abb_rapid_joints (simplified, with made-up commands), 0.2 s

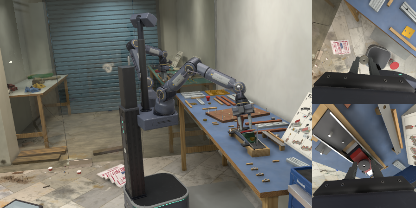R joints 68 36 12 61 -43 53 -81, 276 -796 954, -11 -41 -91, 64 -73 25, 41. L joints -10 -9 -30 110 -25 71 0, 300 394 1074, 1 1 -100, 24 -97 0, 26. Torso joints 532. Base. Camera -734 -2073 1499, 35 91 -24, 93 -37 -6
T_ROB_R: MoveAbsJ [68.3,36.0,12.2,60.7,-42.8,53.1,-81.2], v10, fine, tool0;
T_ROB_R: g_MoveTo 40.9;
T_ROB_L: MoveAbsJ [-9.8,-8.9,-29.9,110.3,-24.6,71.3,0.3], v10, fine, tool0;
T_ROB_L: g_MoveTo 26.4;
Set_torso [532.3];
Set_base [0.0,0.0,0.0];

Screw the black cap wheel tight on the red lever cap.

T_ROB_R: MoveAbsJ [70.4,36.4,16.1,60.4,-45.6,54.4,-108.0], v80, fine, tool0;
T_ROB_L: g_MoveTo 0.0;
Set_base [0.1,0.0,0.0];
